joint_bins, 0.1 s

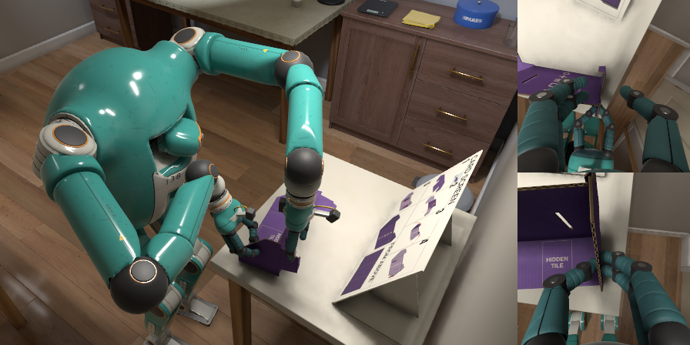R joints 81 48 -78 138 -139 97 15, 393 -89 875, 53 0 -85, 1 -100 0, 0, tips 0 -13 144, 12 1 145, -12 1 145. L joints 113 20 -86 67 -77 83 -12, 498 -82 951, -1 0 -100, 15 -99 0, 45, tips 0 32 145, 12 -31 147, -12 -29 147. Torso joints 457. Base. Camera 682 -652 1713, -32 66 -68, 90 44 0

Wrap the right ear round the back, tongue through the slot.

128 128 128 128 128 128 128 0 128 128 128 128 128 128 128 128 128 128 130 128 131 131 127 153 108 128 128 128 128 128 128 128 128 128 128 128 128 128
